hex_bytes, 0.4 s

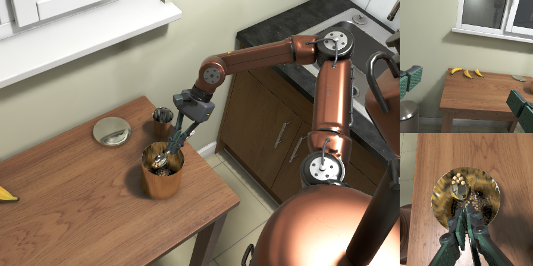R 62 1120 850, -34 86 -39, -76 0 65, 5. L -146 969 18, -56 7 83, 83 12 55, 138. Camera 2034, 10 77 63, 99 -13 0

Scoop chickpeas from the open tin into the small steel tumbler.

7FC80F7537E8A56813FF9800800800800800800000
